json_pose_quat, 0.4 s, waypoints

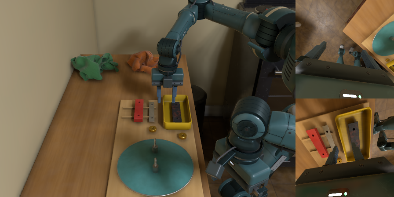R 386 -345 83, 0 0 -100, -89 45 0, 42. L 513 174 193, 0 0 -100, 0 -100 0, 110. Base. Camera 874 495 752, -36 -74 -57, -90 44 -1
{"right": {"position": [0.386, -0.345, 0.083], "rotation": [0.002, -0.526, 0.851, -0.001], "gripper": 0.042}, "left": {"position": [0.513, 0.174, 0.193], "rotation": [0.000, 1.000, 0.000, 0.000], "gripper": 0.110}, "base": [0.000, 0.000, 0.000]}

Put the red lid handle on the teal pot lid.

{"right": {"position": [0.462, -0.392, 0.081], "rotation": [0.001, -0.522, 0.853, -0.001]}, "left": {"position": [0.514, 0.174, 0.193]}}
